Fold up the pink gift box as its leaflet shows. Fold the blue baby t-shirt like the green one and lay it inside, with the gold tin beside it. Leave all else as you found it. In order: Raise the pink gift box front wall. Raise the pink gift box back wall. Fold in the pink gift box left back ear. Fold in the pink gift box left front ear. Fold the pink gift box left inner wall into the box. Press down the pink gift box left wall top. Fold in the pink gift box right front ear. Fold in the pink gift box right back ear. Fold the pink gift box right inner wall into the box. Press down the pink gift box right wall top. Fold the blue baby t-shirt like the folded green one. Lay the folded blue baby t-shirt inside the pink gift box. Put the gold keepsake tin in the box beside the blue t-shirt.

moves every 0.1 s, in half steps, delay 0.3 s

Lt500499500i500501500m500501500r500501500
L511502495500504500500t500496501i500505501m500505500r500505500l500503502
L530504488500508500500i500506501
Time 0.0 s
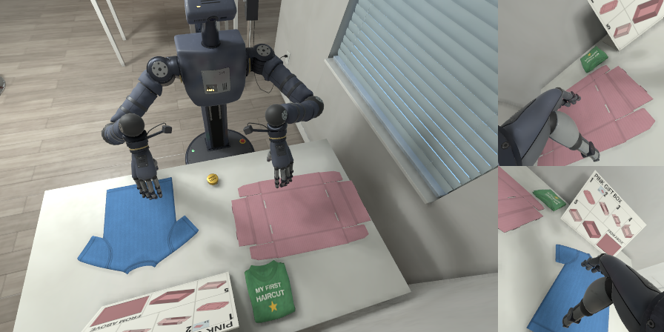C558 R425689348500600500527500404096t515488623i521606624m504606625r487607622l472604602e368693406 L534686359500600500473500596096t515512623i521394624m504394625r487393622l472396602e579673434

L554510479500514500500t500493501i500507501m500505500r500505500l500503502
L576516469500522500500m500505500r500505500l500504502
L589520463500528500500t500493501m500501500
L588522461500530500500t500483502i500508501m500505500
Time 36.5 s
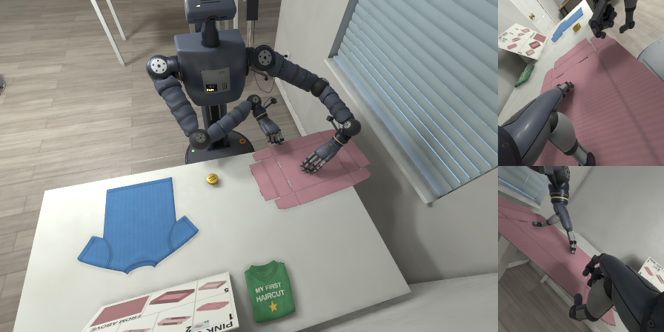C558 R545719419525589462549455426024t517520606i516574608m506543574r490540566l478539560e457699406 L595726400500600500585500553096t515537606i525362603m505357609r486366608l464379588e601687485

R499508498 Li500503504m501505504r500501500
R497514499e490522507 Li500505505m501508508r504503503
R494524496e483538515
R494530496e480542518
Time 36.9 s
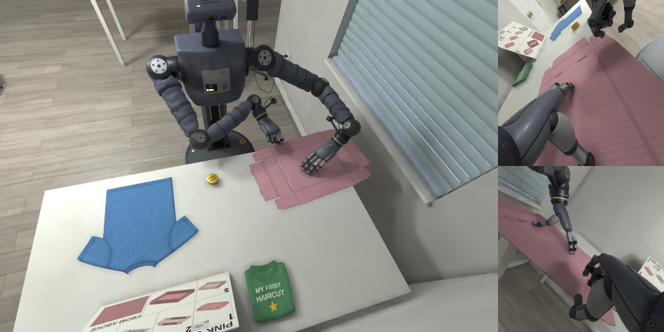C558 R544719419525589462549455426024t517520606i516574608m506543574r490540566l478539560e457699406 L595727400501600501585499552096t514537606i525364605m503355604r479361602l464379588e601687485

R497530495e482534517 Li500500499m501502503r501501502
R499526494e485528516 Lm501502503
R503520488e487520510 Li500499498m502504504
R508514483e491516509 Li500499499m502506506
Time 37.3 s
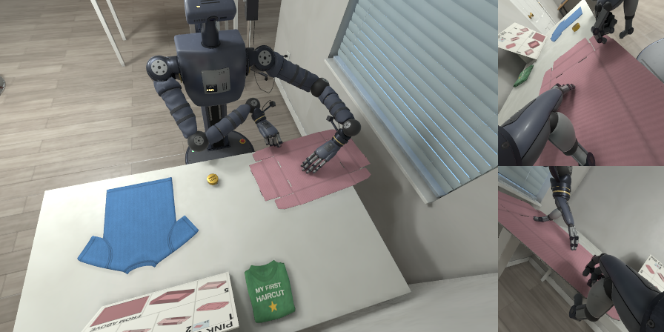C558 R543725418525589462549455426024t517520606i516574608m506543574r490540566l478539560e454705408 L594726400500600500585499552096t514537606i525366607m504357607r483363605l464379588e601688485

R509506481e494512507 Li500500501m502508507r501501501
R507500481e496510506 Lm502510507r501502501
R507498486
R505500491 Lm499503500r500500499
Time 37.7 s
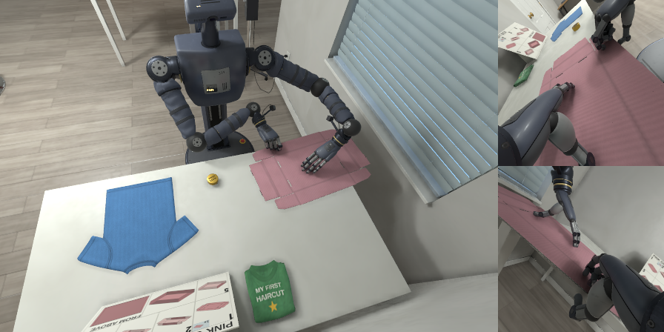C558 R544728416525589462549455426024t517520606i516574608m506543574r490540566l478539560e451710411 L595727400501600500585499553096t514537606i525365605m504356607r483363606l464379588e601687485

R504500494 Lm499503500r499499499
Lr499498499
Li500501501m499505504r499500501
Li500501500m500506506r500501502
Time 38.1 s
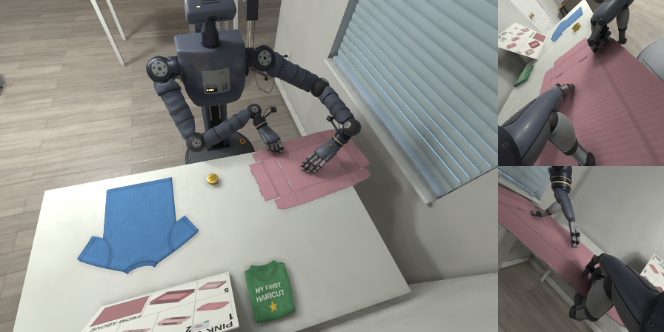C558 R545728413525589462549455426024t517520606i516574608m506543574r490540566l478539560e451711411 L595727400500600500585500553096t514537606i525364606m504356607r484364606l464378588e601688485

R500500500 Li501500499m500506507r500502503
R500496500
R502490499 Li500501501m501502502r501499498
R503482496 Lm501503502r501495494
R502476495 Lm502504503
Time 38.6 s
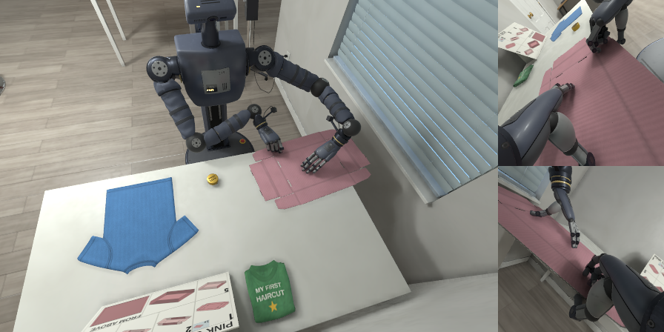C558 R545728413525589462549455426024t517520606i516574608m506543574r490540566l478539560e451711411 L595727400501600500585499552096t514537606i525364605m504356607r483363606l464378588e601688485

R503470492t499500500 Lm502506504
R505470491503500501500 Li500501501m502508505r500494494
R505476491 Li500503503m502510506r499495494
R506484493 L502514504504502498500
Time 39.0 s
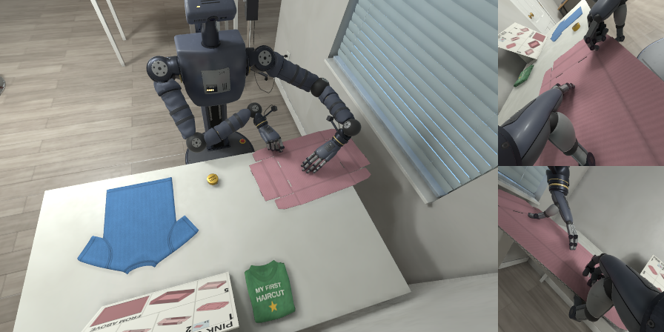C558 R545725412525589462549455426025t517519607i516574608m506543574r490540566l478539560e451710410 L595727400501600500585499553096t514537606i525365605m504356606r484362605l464378588e601688485

R505490496 L502514504
Rt500503498 L502514504i501500500m501500502r499498498
L502512504m501500503
Rt500504498 Li502500500m502502504
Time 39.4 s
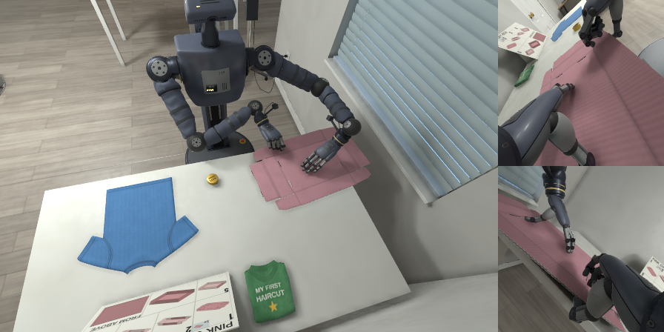C558 R546720411525590463550455425026t516517608i516574608m506543574r490540566l478539560e452708410 L595726400501600500585499553096t515537606i525365606m504357607r484359602l464378588e601687485

R503496496t500504498 L500512504i502501501m502504505r500501500
R504492494504502503500t501504498e507484492 L500512504i503502502m503506505
R505488491504502505500e509476487 L500512504i502503502m504508505r500503503
R509482487507500506500t501503497e512472483 L502512504
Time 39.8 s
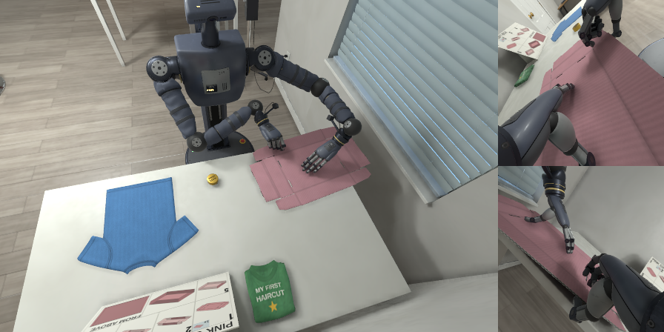C558 R546720411525589463550455426026t516518607i516574608m506543574r490540566l478539560e452708410 L595725400501600500585499553096t515537606i525364605m503355607r483357601l464378588e601687485

R511478482509500505500e511470482
R512476474510500507500e511466482 L500514504i499500501m502500500r501504503
R513478472510500507500t500503498e510466484 L498514505i498502502m503501500r501503502
R514482474510500507500e510468484 L498512505i498503503m506501500
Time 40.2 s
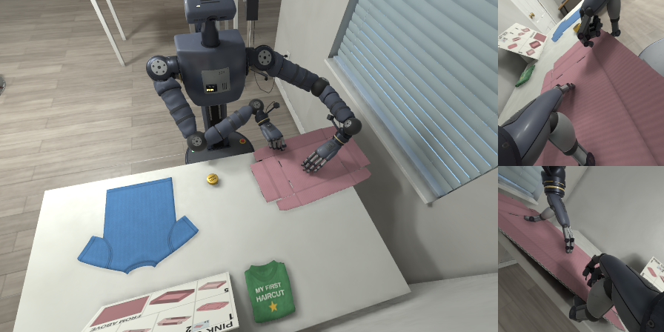C558 R546718410523591465550459424025t517519607i516574608m506543574r490540566l478539560e454705407 L595725400501600500585499553096t514537606i526365606m503357608r483360603l464378588e601687485

R514486474510502507500t501503499e508470485 Li501504504m509503502
R513490476509502505500t502502499e507472488 Li506504504m509505504
R509492482e504478489 L495510504i511505504m507506505
R507496490503500501500t503502499e503484492 L495510504
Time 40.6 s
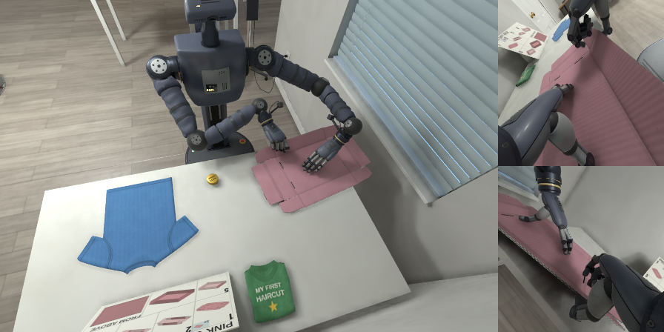C558 R548715405519594471552466422024t516520605i516574608m506543574r490540566l478539560e455698404 L595724400501600500585499553096t513537606i521364605m503356606r484363606l464378588e601687485

hold
Rt503502499 Li498498498m494499499
Li494497497m490498498
Li492496496m487497498
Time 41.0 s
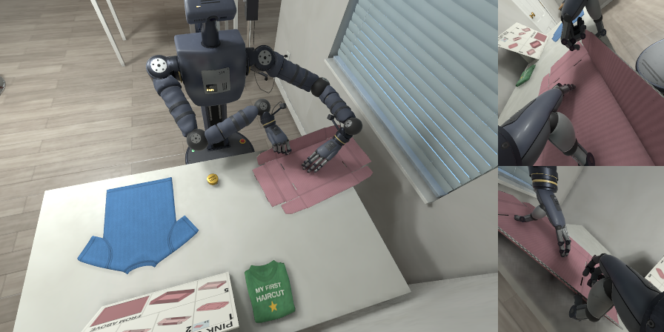C558 R549714403517595475553470421024t517520606i516574608m506543574r490540566l478539560e456694401 L595724400500600500585499553096t514537606i527366607m508358609r484363606l464378588e601687485

L499514503m491499499
Rt501501499 L499520503i500500501m497501502
L499520503i506503503m506504504r500501501
L499522503
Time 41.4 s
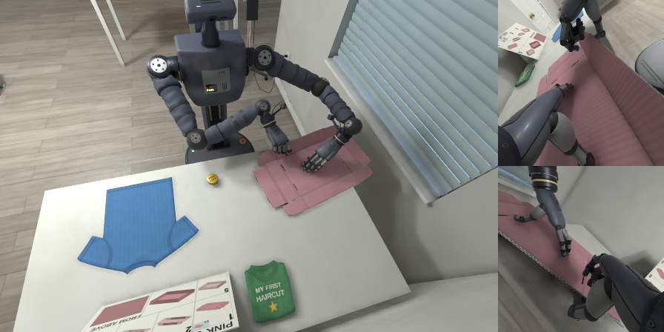C558 R549714402516595475553470421024t519520606i516574608m506543574r490540566l478539560e456694401 L595724400500600500585499553096t514537606i523364605m501356607r484363606l464378588e601687485

R502496499t499501498 L499522503
L500522504i505495495m509504502
L500522504i507495495m512505504
L500520504m512507505r499501501
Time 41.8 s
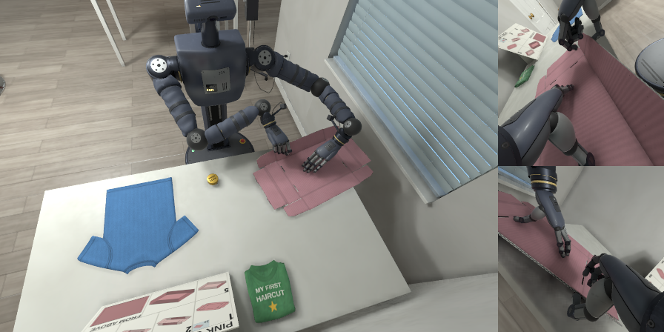C558 R549714402516595475553470421024t520519607i516574608m506543574r490540566l478539560e456694401 L595726400501600500585500553096t514537606i523364605m499356607r484364606l464378588e601687485

L500520504i501498498m512509507r499502501
Rt499501498 L500522504i497503503m509511509r499503502
Li496504504m507512509r498503502
hold
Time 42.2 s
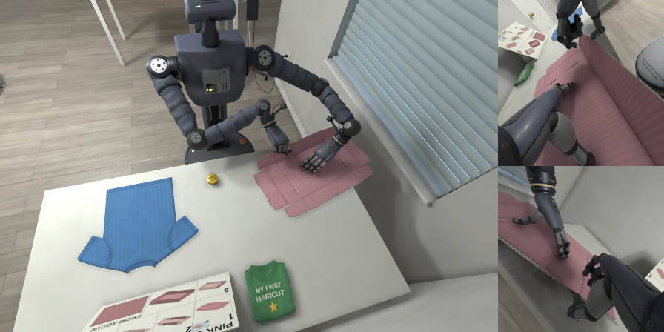C558 R549714402517595475553470421024t520519606i516574608m506543574r490540566l478539560e456694401 L595727400501600500585499553096t515537606i529361602m505356606r484363606l464378588e601688485

L499524507
hold
hold
R502498504 L499526507
R501500511t499501497e505488496 L499528507
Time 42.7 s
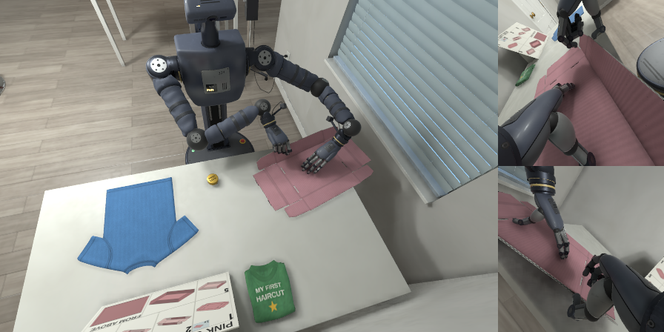C558 R549714402517595475553470421024t520519606i516574608m506543574r490540566l478539560e456694401 L595727400500600499584500554096t515537606i526363605m507356607r483364606l464378588e600688485

R499504521501502502500t499500498e507478492
R498510525t499498501e510476493 Li499502501m494502501r501499500
R500514524500502500500t498498502e510482498 Lm492504502r502498500
R502518519e507490501 Li499502502m490505503
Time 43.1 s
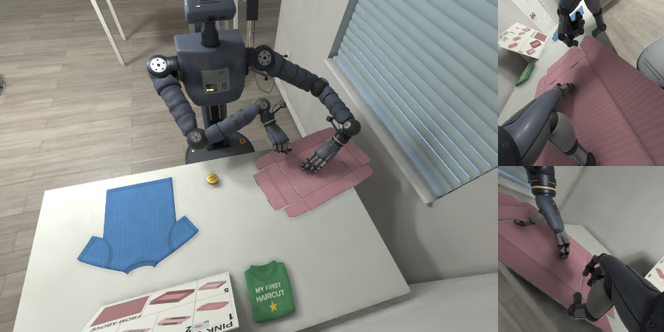C558 R549713404517595475552470420022t519521605i516574608m506543574r490540566l478539560e457693401 L595727400500600499584500554096t515537606i526363605m507356607r483365606l464378588e600688486

R505524515t498500501e507500506 Li500504504m493508506r503501501
R509526514t499500500 Li501505505m495510508r503497497
R509524509 Li503506505m499510508r502495494
R508518503 L504528503i502501501m504502503r499499499
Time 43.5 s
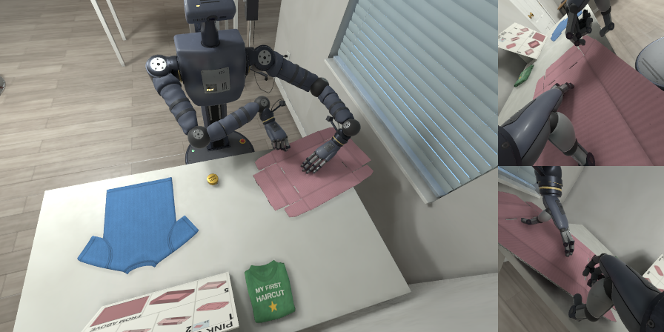C558 R549716409517595474551469420024t517520606i516574608m506543574r490540566l478539560e459689400 L595727400501600499585499553096t514537606i524363604m502355605r484361605l464378588e600688486

R506510499 Li504502501m507504504r497499499
Li505502502m509505506
Li505504504m509509508
L500528504i503505505m507510509r500500499
